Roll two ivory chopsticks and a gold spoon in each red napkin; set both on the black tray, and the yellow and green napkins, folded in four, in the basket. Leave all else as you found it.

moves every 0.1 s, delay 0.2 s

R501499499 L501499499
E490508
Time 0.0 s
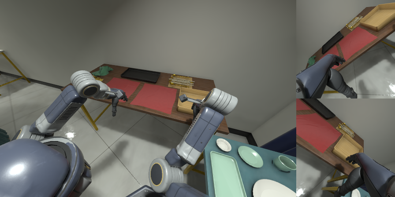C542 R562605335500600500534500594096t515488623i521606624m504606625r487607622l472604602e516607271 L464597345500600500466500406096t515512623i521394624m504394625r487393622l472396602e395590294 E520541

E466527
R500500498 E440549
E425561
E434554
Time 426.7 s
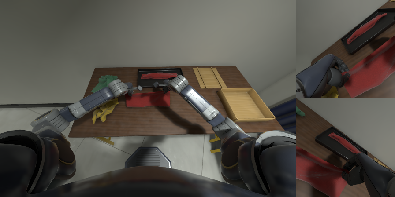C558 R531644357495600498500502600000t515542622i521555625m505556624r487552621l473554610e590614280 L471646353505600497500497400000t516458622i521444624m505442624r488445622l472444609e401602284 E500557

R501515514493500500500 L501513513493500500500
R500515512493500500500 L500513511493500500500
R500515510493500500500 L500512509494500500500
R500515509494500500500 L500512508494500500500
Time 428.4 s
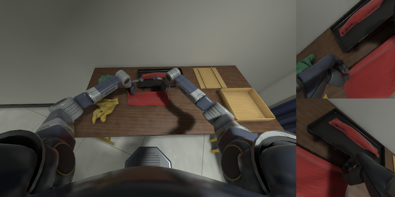C558 R531662370495596471499529596000t515542622i521555625m505556624r487552621l473554610e581607295 L471662365505596471500471404000t516458622i521444624m505442624r488445622l472444609e413599297 E500557

R500500499 L500500500
R500501500499500500500t500502499i499498499m500501500r500502500l499501500 L500501500
R500501501t500494501i499504500m499505501r500508501l500506500 L500501501t500501500i500499500m500498500r500498500l500497500
R501501501t500491502i500506501r500509500l501506499 L500502501t500507502i500495501m499496501r500494500l500493500
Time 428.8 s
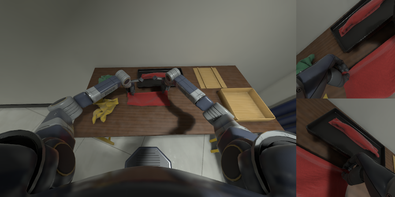C558 R531662370495596471500529596000t515542622i521555625m505556624r487552621l473554610e581607295 L471662365505596471500471404000t516458622i521444624m505442624r488445622l472444609e413598298 E500557

R501501501t500484502i500513501m500511501r500514500l500513500 L500501501t499516502i500488501m499490501r500491499l500489500
R500501500m500509500r500510500e500496503 L501501500t499515502i500489501m500491501r500491500
R500500500r500507500l499509500 Lt500510501r500491500l500492500
L500500499
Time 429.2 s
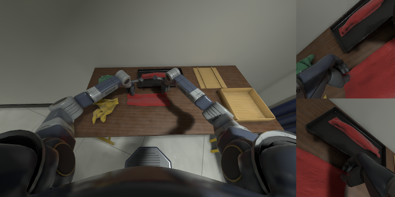C558 R531663370495595470500530595016t515532624i521562626m504563625r487563622l473562609e580607296 L471663366505596471500471404013t515465623i521438625m504437625r488440621l472436610e413598298 E500557

Lm500499500
hold
Ri500501500m500501500l500501500 L500499499t500501500i500499500m500499500r500499500
R500496499501500500500 L500496500
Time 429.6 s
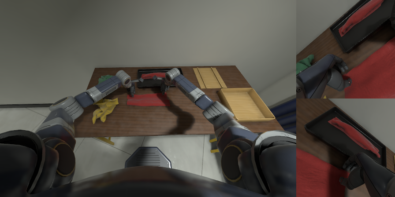C558 R531664371495595470499530595029t515525624i521568626m504569625r487570622l472571609e580606296 L471664366505596471500471404029t515475624i521431625m504431625r488431621l472429609e414598298 E500557

R500492500t500498500i500502500m500502500r500502500l500502500 L500492500t500502500i500498500m500498500r500498500l500498500
R500488501502500500500 L500488500502500500500
R500486501503500500500t500497500i500503500m500503500r500503500l500503500 L499486501503500500500t500503500i500497500m500497500r500497500l500497500
R501486500503500500500m500502500l500502500 L499486501503500500500i500498500
R501488499503500500500t500497500i500503500m500503500r500503500l500503500 L499488500503500500500t500503500i500497500m500497500r500497500l500496500
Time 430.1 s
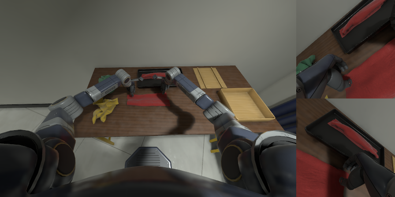C558 R531661371495596472499528596033t515523624i521570626m504571625r487571622l472573609e581606296 L471661366505596472500472404032t515477624i521429625m504429625r488429621l472427610e413598298 E500557

R502492496503500500500 L499491496503500500500
R503495491504500500500t500496500i500503500m500503500r500503500l500503500 L498494492504500500500t500504500i500497500m500497500r500497500l501496500
R504496484506500500500t500496500i500503500m500503500r500503500l500503500 L497496487506500501500i500497500m500497500r500497500
R505495479507500500500i500503500m500503500r500503500l500503500 L495496483507500501500t500504500i500497500m500497500r500497500l500497500e486505485
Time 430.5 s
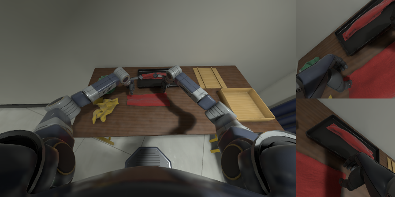C558 R531656371495597476499524597039t515520624i521574626m504574625r487574622l472576609e583606295 L471656367505597476500476403039t515480624i521426625m504426625r488426621l472423610e411597297 E500557

R505496474507500499500t500496500i500504500m500504500r500504500l500504500e513513475 L494496479507500500500t500504500i500496500m500496500r500496500l500497500e485506482
R506497472507500499500 L494497477507500500500l500497500e485508478
R506498471507500500500t500495500i500504500m500504500r500504500l500504500 L495497476507500500500t500504500i500496500m500496500r500496500l500496500
R506498471507500500500t500497500 L495497477507500500500i500497500m500497500r500497500
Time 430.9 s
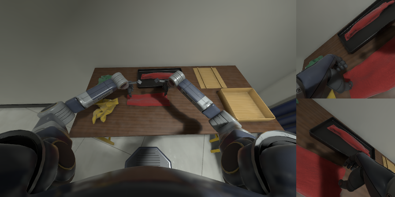C558 R533654364496599486500514599047t515516624i521578626m504578625r487578622l472581609e588612286 L468654360505599486501486401047t515484624i521422625m504422625r488422621l472419610e405599290 E500557

R506497474506500500500t500496500i500504500m500504500r500504500l500503500 L495497479506500501500t500504500i500496500m500496500r500496500l500497500
R505498478505500500500t500497500l500503500 L495498482505500501500t500503500i500497500r500497500l500497500
R504499483504500499500 L497499487504500500500m500498500
R502499489i500501500r500501500 L498499491503500500500r500499500
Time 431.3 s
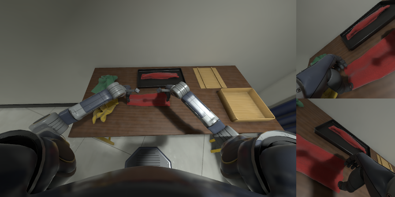C558 R536653352495600497500503600056t515512624i521582626m504582625r487583622l472585609e590619270 L466653352504600497501497400056t515488624i521418625m504418625r488417621l472415610e400604280 E500557

R501499495
R500500498500500500500 L500500498
hold
hold
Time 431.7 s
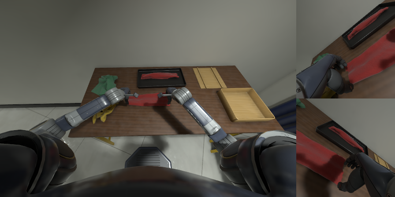C558 R537653348496600501500499600060t515510624i521584626m504584625r487584622l472587609e590622263 L465653348504600502501502400059t514490624i521416625m504416625r487415621l472413610e398606275 E500557

R500503498t500499500i500501500m500501500r500501500 L501503499500501500500
R499507498t500498500i500502500m500502500r500502500l500501500e501500500 L501507499t501499500r500501500l500502500
R498512499 L501512499500501500500i500501500m500501500l500500499e500500500
R497515500i500502500m500502500r500502500l500501500 L501515500500502500500r500502500l500502499
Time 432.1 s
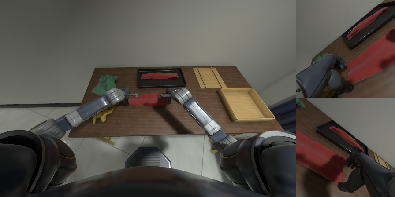C558 R537654348496600501500499600060t515509624i521584626m504584625r487585622l472587609e589622263 L465654348504600501500501400059t515490624i521416625m504416625r487415621l472413610e398606275 E500557

R497516499500500499500 L501515500t500495500i500503500m500502500r500501500l500501500
R498514499 L501514499500501500500t500499500i499500500m500501500
R499511499 L500511499i500501500
R500509499 L500509499
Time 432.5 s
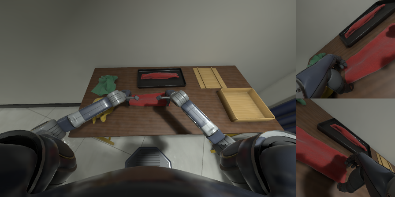C558 R536660348497600501500499600064t515508624i521587626m504587625r487587622l472589609e588623261 L466660348504600501498501400056t515488624i521417625m504417625r488417621l472415609e399607274 E500557

R501508499 L500508499
R500507499 L500507500
R500507499 L500506500
R500506499 L500505499
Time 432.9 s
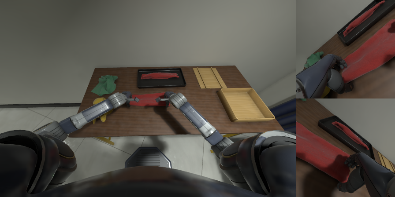C558 R536665348497600501500499600064t515508624i521587626m504587625r487587622l472589609e587624260 L466665348504600501497501400056t515488624i521418625m504417625r488417621l472415609e400608273 E500557

R501503499 L500504498
R501503498 L500503498
Rt500499500 L500503499
R500503499 Lt500501500
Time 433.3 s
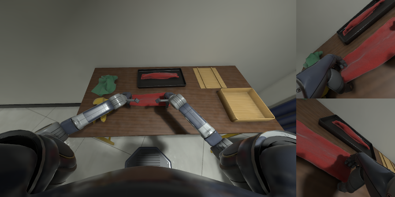C558 R536667348497600501500499600064t515508624i521587626m504586625r487587622l472589609e587625259 L466667348504600501497502400055t515488624i521418625m504417625r488417621l472415609e400609273 E500557

Rt500498500
Rm501500501 Lt500501500m500501501
Rt500501500i500498500m500498501r500498500l500498500 Lt500499500i500502500m500503501r500502500l500502500
Rt500504500i500499500m500499500r500495500l500495500 Lt500495500m500501500r500506500l500506500
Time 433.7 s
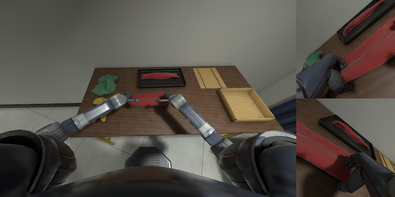C558 R536667348497600501500499600064t515508624i521587626m504587625r487587622l472589609e587625260 L466667349504600501497502400056t515488624i521418625m504417625r488417621l472415609e400609273 E500557

Rt500510500i500497500m500498500r500495500 L500503498t500490500i500504500m500502500r500506500
Rt501515499i500495500m500496500 Lt501485499i500506500m500503500
Rt501511500i500496500m500497500r500498500l500499500 L500503499t501490499i500504499r500503500l500502500
Rt501512499i500494500m500495500r500496500l500497500 Lt501489498i500506499m500505500r500504500l500504500
R501503499t500494500i500501499m500498500r500501500l500501500 Lt499507501i500498500m500502501r500498500l500498500
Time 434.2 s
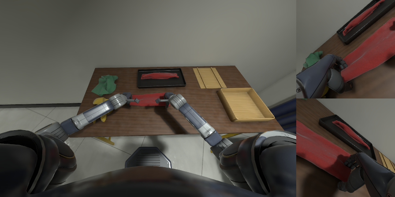C558 R535667348497600501500499600057t515513624i521583626m504585625r487582622l473584609e587625260 L466667348504600501497501400047t515483624i521422626m504419625r488423622l472421609e400609273 E500557

Rt500493500i500502500m500499501 Lt499510501m500502501
Rt499491500
R500503498t499494500i500498500m500498501r500499500l500498500 L500503497t499505501i500501500m500503501r500501500l500501500
Rt499499501i500499500m500500501r500496500l500497500 Lt499501500i500501500m500501500r500503500l500502500
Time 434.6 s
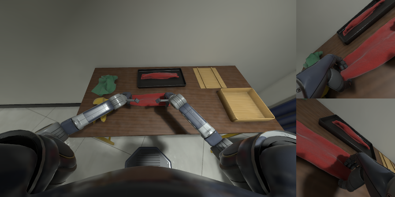C558 R536667348497600501500499600051t516516624i521582625m504581625r487582622l473584609e587625260 L466667349504600502497502400042t516479624i521423625m504422625r488423622l472420609e400609273 E500557

Rt500507500i500498500m500499500r500494500l500495500 Lt500494500i500503500m500501500r500505500l500506500
Rt500512499i500496500m500498500 Lt500489499i500505500m500502500r500505500
L500503498t501488498i500506499
Rt501513498i500494499m500496499r500498500l500498500 Lt501488498i500506499m500504500r500503500l500502500
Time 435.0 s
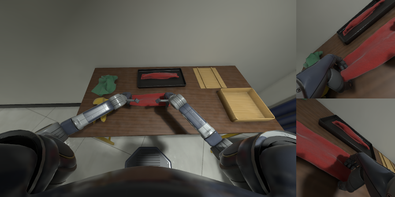C558 R536667348497600502500498600054t515513624i521581626m504581625r487579622l473581609e587625259 L466667348504600501498502400043t515481624i521424625m504423625r488425622l472423609e400609273 E500557

R500503499t501509499i500495499m500495500r500497500l500496500 Lt500494499m500504500r500503500l500503500
Rt500504500i500497500r500496500l500496500 Lt499500500i500501500r500503500l500504500
Rt500500501m500497501r500496500l500496500 Lt499503501r500503500
Rt499498501m500497501r500496500l500496500 Ll501503500
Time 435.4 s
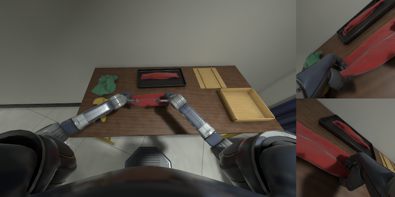C558 R536667348497600502500498600036t516526623i521574625m504578624r487575622l473577609e587625259 L466667348504600502497502400025t516469622i521431624m504427624r488430622l472427609e400609273 E500557

Rm500498501r500498500l500498500 Lt500503501l501501500
R501503497t499495501i500501500m500500501r500502500l500502500 Lt500505501i500499501r500499500l500499500
Rt499492501i500502500r500505500l500505500 L500502497t500507501r500496500l500496500
Rt499491501m500501500r500505500l500505500 Lt500507501i500499500m500500501r500496500l500496500
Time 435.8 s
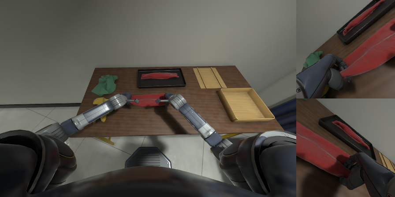C558 R536667348497600502500498600033t516527623i521574625m504575625r487571622l473573609e587625259 L466667348504600502498502400026t515470623i521430625m504428624r488432621l472431609e400609272 E500557

R500503498t499491500m500501500 Lt499506501i500499500
Rt499491500 Lt499506501i500499500
Rt500491501m500501501 Lm500501501
Rt500496501m500502501r500497500l500497500 Lt499502501i500502500m500503501r500502500l500502500
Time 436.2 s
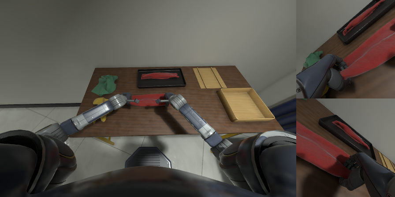C558 R536667347497600502500498600038t515523624i521575625m504575625r487576622l473578609e587625259 L466667348504600502498502400031t515475624i521429625m504428625r488429622l473427609e400609272 E500557

Rt500504500i500498500m500500501r500495500l500495500 Lt500497500i500502500m500500501r500505500l500504500
Rt501510499i500495500m500499500 Lt500491499i500504500m500501500l500504500
Rt501513498i500494499m500497499 Lt501486497i500506499m500502499r500504500l500504500
Rt501512498i500495499m500496499r500498500l500498500 Lm500503499
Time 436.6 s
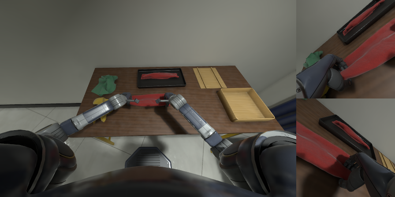C558 R536667347497600502500498600042t515519624i521575625m504575625r487573622l473575609e587625259 L466666348504600501498502400031t515476624i521430625m504430625r488431622l473429609e400609272 E500557

Rt500508499i500495499m500496500r500497500l500497500 L501503498t501492498i500505499m500503500r500503500l500503500
R500502497m500497501r500497500l500496500 Li500504499m500503500
R500502497m500497501r500497500 Lt500499500l500502500
Rt500499501r500497500l500497500 Lt499501501i500502500m500501501r500502500l500502500
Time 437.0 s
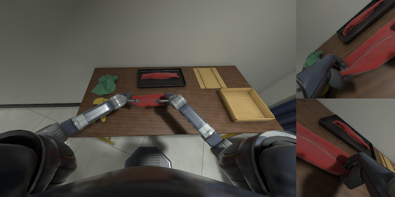C558 R536667347497600502500498600023t516532622i521569624m504572624r487570622l473572609e587625259 L466667348504600502498502400014t516463622i521435624m504432624r488435622l472433610e400610272 E500557

Rt500498501i500499501r500497500l500497500 L500502498
Rt500497501r500497500 Lt500496499i500503500m500501501l500502500
Rt500499500i500498500m500499500l499498500 L500502497i500504499m500502500r500502500
Rt500504499i500496499m500497500r500498500l499498500 Lt501495498i500504499l500502500
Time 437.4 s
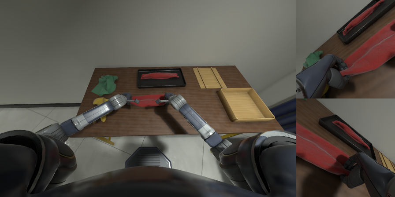C558 R536667347497600502500498600020t516533623i521567625m504569624r487565622l473567609e586625258 L466667348504600502498502400013t516463623i521437624m504435624r488438622l472435610e400610272 E500557

R500503497 Lt500496499i500504499m500502500
Rt500505499l500499500
Rt500505499i500497500m500498501r500499500l500499500
Rt500505499i500496500 L500502497t500497499r500501500l500501500
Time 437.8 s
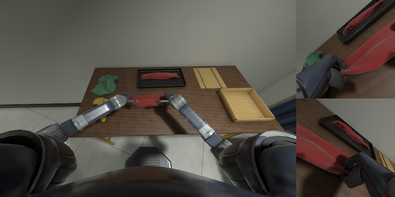C558 R536667347497600502500498600015t516535622i521564624m504566624r487563622l472565609e586625258 L466667347504600502498502400007t516460622i521439624m504437624r488439622l472438609e400610272 E500557

Rt500505499m500498500r500498500l500498500 Li499504499
R501502497i500496499m500498500r500498500l500498500
Rt500504499i500495499m500498500r500498500l500498500
Rm500498500r500498500l500498500 Lt501497499
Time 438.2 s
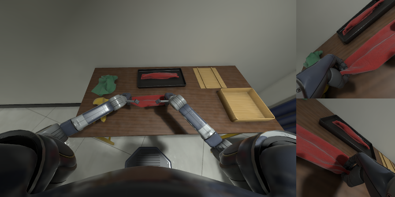C558 R536667347497600502500498600010t516539622i521563625m504564624r487562622l472564609e586625258 L466667347504600502498502400006t515459621i521439624m504437624r488440622l472439609e400610272 E500557

R500502498t500504499
Ri500497499m500499500r500498500l500498500
Rm500499500
Ri500496499
Rt500503499m500499500
